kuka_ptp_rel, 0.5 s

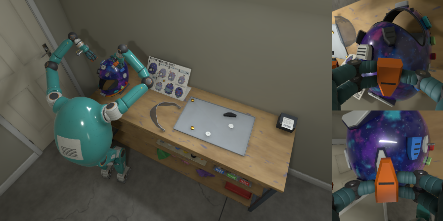R joints 108 60 -35 97 -76 93 -6, 515 -75 1146, 19 52 -83, -21 -80 -56, 24, tips 0 -23 129, 12 19 130, -12 19 130. L joints 115 63 -47 78 -57 100 122, 518 121 1154, -9 -55 -83, 38 75 -54, 24, tips 0 22 129, 12 -19 130, -12 -19 130. Torso joints 403. Base. Camera -659 -861 2211, 59 19 -79, 25 -97 -5

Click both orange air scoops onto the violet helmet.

R: PTP_REL {A1 -1.20, A2 -1.36, A3 -0.76, A4 0.88, A5 -2.21, A6 -2.33, A7 -1.08}
R: GRIP(9.7)
L: PTP_REL {A1 0.80, A2 -5.39, A3 -3.01, A4 -9.05, A5 -2.24, A6 -2.53, A7 4.65}
L: GRIP(9.5)
